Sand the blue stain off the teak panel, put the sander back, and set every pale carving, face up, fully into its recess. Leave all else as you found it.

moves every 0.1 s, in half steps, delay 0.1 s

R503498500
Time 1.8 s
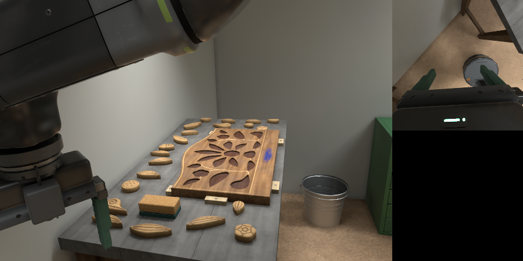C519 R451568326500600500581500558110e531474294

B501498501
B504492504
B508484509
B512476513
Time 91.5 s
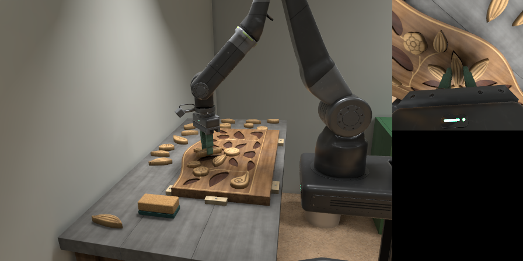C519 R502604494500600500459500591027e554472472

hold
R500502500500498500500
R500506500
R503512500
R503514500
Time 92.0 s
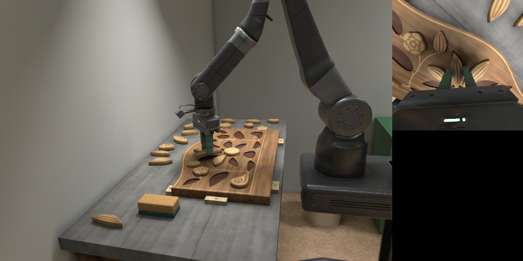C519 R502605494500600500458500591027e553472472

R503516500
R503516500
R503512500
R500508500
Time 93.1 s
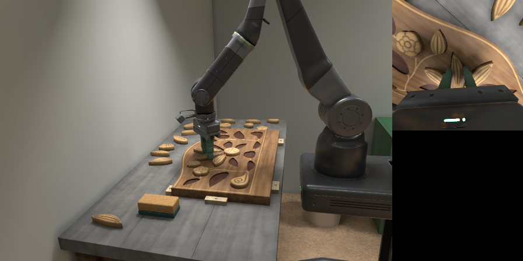C519 R502609494500600500458500591027e550474473

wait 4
R501500499500500500510
R503500500500500500506
hold
R500498500
R500498500
hold
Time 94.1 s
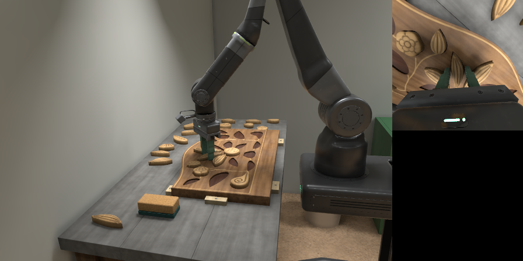C519 R502609494500600500458500591033e550474473

R503498500
R503494500
R500490500
R497482503500502500500
R488474511500506500505
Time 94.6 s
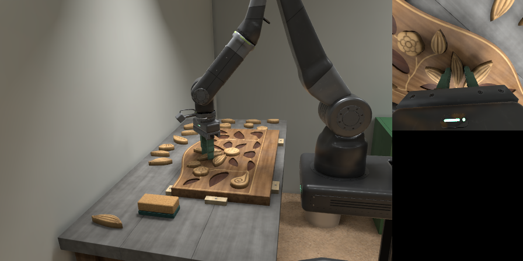C519 R502608494500600500458500591033e550473473

R466474523500516500500
R444480538500528500500
R420490552500538500500
R405494563500546500500
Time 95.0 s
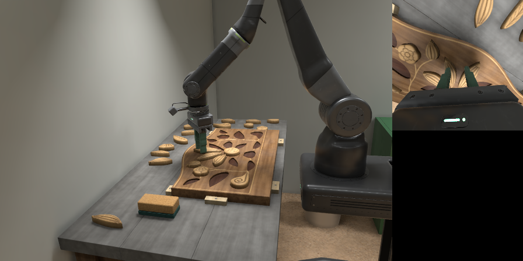C519 R495603499500600500469500595033e549474475

R397498569500550500500
R397500569501550501500
R404502564500546503500
R418504555500540503500
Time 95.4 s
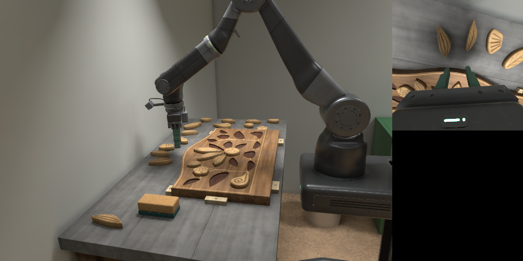C519 R473603513501600500504500600038e536484482

R440508540500528500500
R462510525500518500500
R482508511
R494504503501502501500
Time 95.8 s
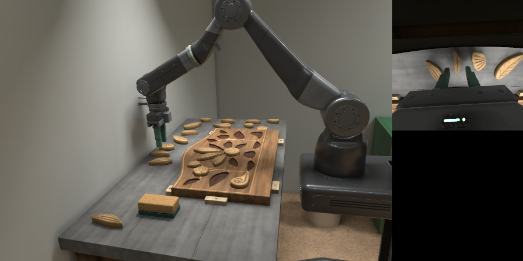C519 R459605522501600499526500596038e527493487

hold
R501500499
hold
hold
R501508499
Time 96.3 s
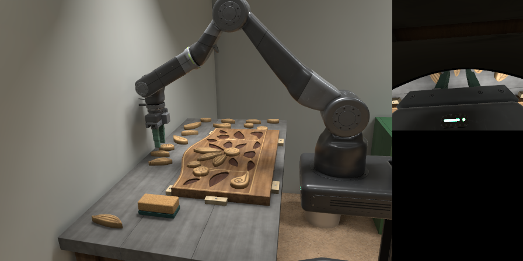C519 R458605523500600500527500596038e526494487

R503518497
R503530497
R500534497
R500532497
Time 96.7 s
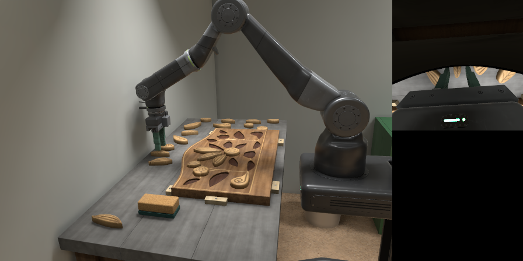C519 R458609522500600500527500596038e525496488

R501522499499498501473
R503510500
R503502500501500501500
hold
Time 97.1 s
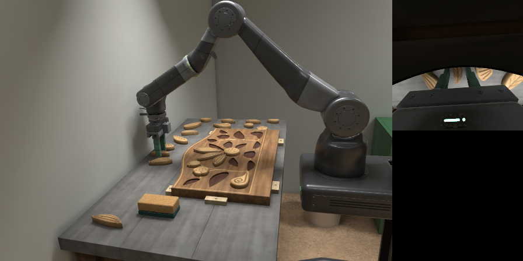C519 R458615522500600499527501596038e523498488

R501498499500500500500
hold
hold
R503490500
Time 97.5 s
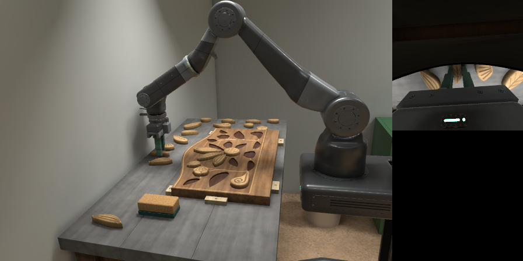C519 R458615522500600500527500596020e523498488

R503480500
R503466500
R506456500500502500500
R520452499500510500500
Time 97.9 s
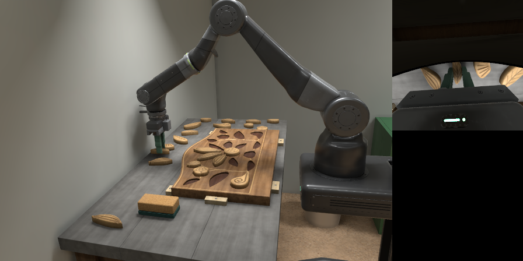C519 R458611522500600500527500596020e524496488

R541456497500522500500
R570468494500538500500
R599480492500550500500
R619490491500562500500
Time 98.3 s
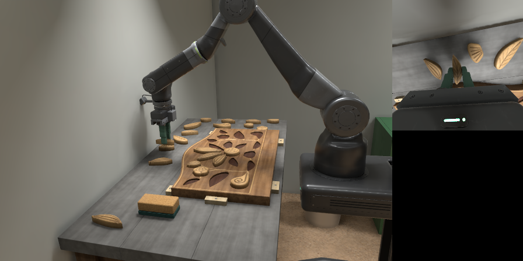C519 R467602521499600500542500591020e533488486

R631496489499568499500
R635500488499570499500
R635500491500572497500
R635498491500572497500
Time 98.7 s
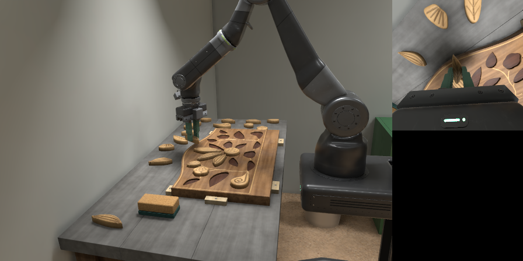C519 R494601520499600500580501560020e548476485

R635498491500570500500
R634498489500570500500
R634500489500570497500
R624504488500566497500
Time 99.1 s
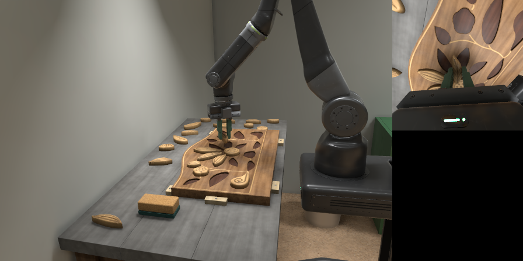C519 R522601518499600500599501512020e565468483

R609506490500558500500
R580508495500542500500
R551510498501526499500
R524512497501514499500
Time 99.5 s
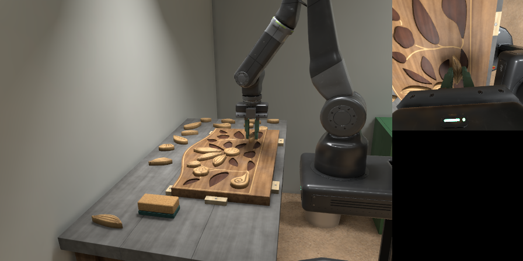C519 R545602516499600500595501470020e577464481

R510508498
R501504499
hold
hold
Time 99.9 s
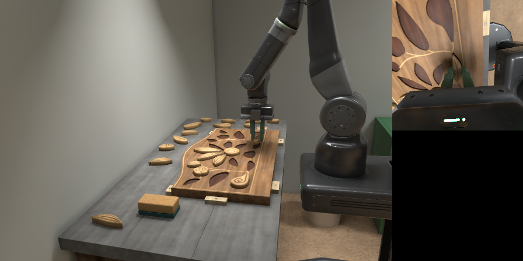C519 R549604516500600500593500464020e576464481

hold
R500502500
R500506500
R500512500
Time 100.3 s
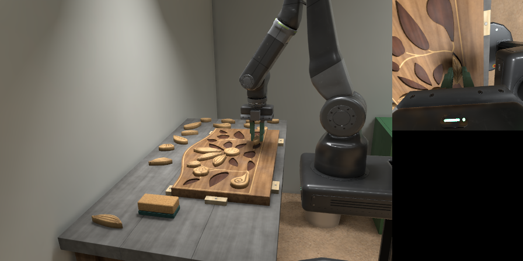C519 R548605516500600500593500464020e576464482

R501516499
R500516500
R500516500
R500512500
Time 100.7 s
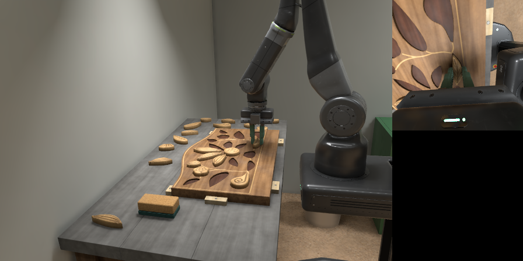C519 R548608516500600500593500464020e572466484

R501508499
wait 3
R500500500
hold
hold
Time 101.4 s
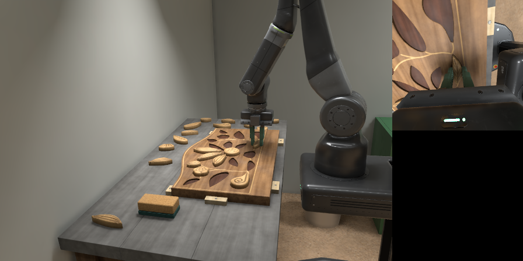C519 R548609516500600500593500464020e571466485

hold
R501500499500500500510
R501500499500500500506
hold
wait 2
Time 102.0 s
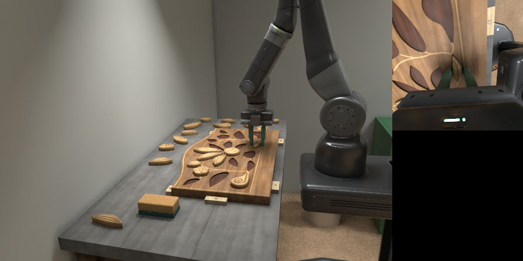C519 R549609516500600500593500464030e571466485

hold
R500498500
R500494500
R501488501
R503480506
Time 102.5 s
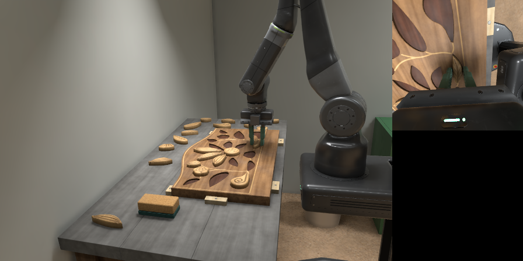C519 R548608516500600500593500464026e571466484

R506474517500504500537
R513476539500510500500
R519482563500514500500
R524490587500518500500
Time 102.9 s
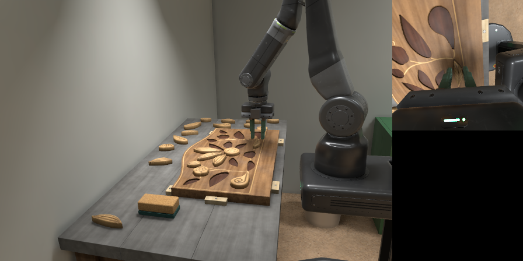C519 R550604522499600500591500460027e576465484

R529496602500522500500
R531500609501524499500
R531500612501526499500
R532500610501526499500
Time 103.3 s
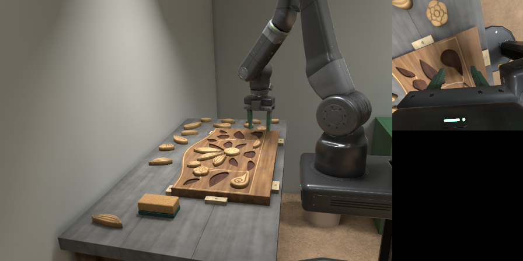C519 R556603544499600499584500445063e577467495

R532502607501524499500
R529504599501522499500
R524506584501518499500
R516508557501514499500
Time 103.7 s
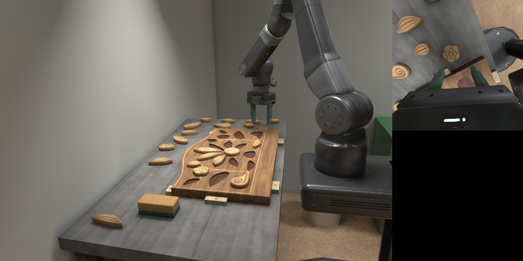C519 R562603566500600499573500432063e577472509

R510510533
R505508513501504501500
R503506503
hold
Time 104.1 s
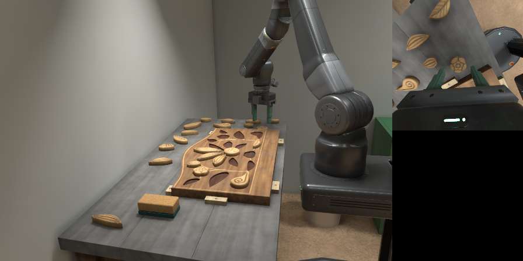C519 R564605573499600499569500428063e577475515

hold
R499498499
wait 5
R500500497
hold
R500498497
